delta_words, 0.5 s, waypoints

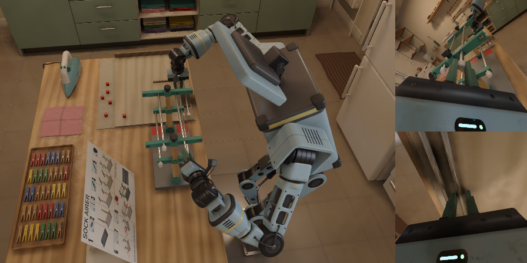R -81 1359 1488, 0 100 -1, -99 0 -16, 21. L -24 1113 852, -32 12 94, 57 82 10, 17. Base. Camera 1384, 1 76 65, 100 -2 0

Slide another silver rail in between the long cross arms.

R right 0 cw 1 tipleft 1 L left 2 away 10 tipaway 0 close 17 B500500500
